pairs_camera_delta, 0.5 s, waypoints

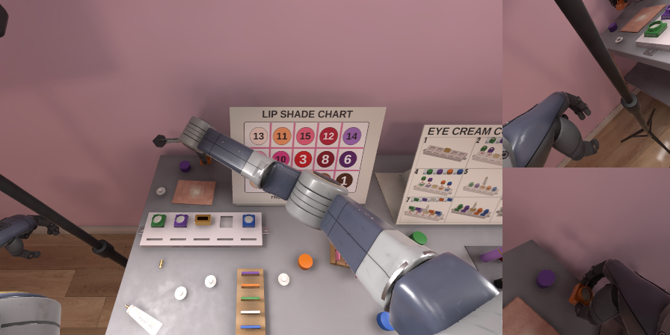R -154 -40 774, 0 60 80, -12 -79 60, 31, tips 15 23 124, 23 69 126, 6 69 126, -10 42 56, -22 41 51. L -556 200 623, 0 60 80, -20 78 -59, 45, tips 15 -17 124, 24 -77 126, 6 -77 125, -10 -41 66, -21 -39 59. Base. Head 0 53. Camera 662, 0 -60 -80

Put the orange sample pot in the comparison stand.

R: position x=-81 y=+42 z=-53 rotation rx=-0.2 ry=+1.2 rz=+1.3 grip=-15 thumb thumb_x=+1 thumb_y=+15 thumb_z=-3 index index_x=-1 index_y=-7 index_z=-2 middle middle_x=+0 middle_y=-7 middle_z=-2 ring ring_x=+0 ring_y=+0 ring_z=+0 little little_x=+1 little_y=+0 little_z=+0 | L: position x=-1 y=+1 z=+0 grip=+1 thumb thumb_x=+0 thumb_y=+0 thumb_z=+0 middle middle_x=+0 middle_y=+1 middle_z=+0 little little_x=+0 little_y=+0 little_z=+0 | base forward=+0 left=+0 turn_left=+0.0
